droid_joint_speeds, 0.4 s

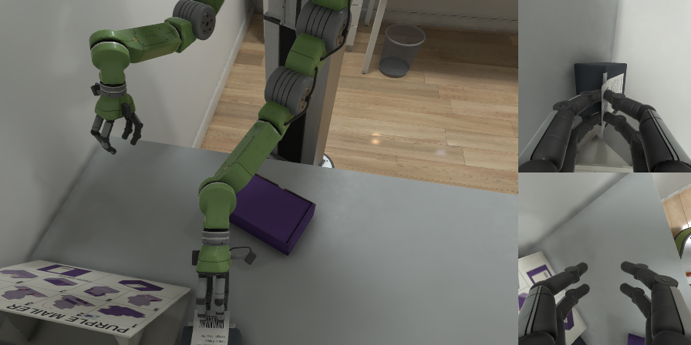R joints -7 -11 64 58 141 112 -30, 588 -148 949, 34 0 -94, -94 0 -34, 47, tips 19 -31 147, 18 31 147, -18 31 147, -18 -32 147. L joints 2 22 24 36 -40 -43 -107, 765 340 885, 72 49 -50, 41 28 87, 0, tips 18 4 145, 18 -6 145, -18 -5 145, -18 5 145. Torso joints 756. Base. Camera 817 536 1643, -44 -37 -82, -60 80 -3

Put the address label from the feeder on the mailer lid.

[0.02, 0.07, -0.02, -0.06, -0.02, 0.03, 0.03, 0.68, 0.000, 0.009, -0.001, 0.000, -0.011, -0.001, 0.000, -0.011, -0.001, 0.000, 0.011, -0.001, -0.03, -0.26, 0.29, 0.18, 0.22, -0.18, -0.16, 1.00, 0.000, 0.000, 0.000, 0.000, 0.000, 0.000, 0.000, 0.000, 0.000, 0.000, 0.000, 0.000, 0.000, 0.000, 0.000, 0.000]
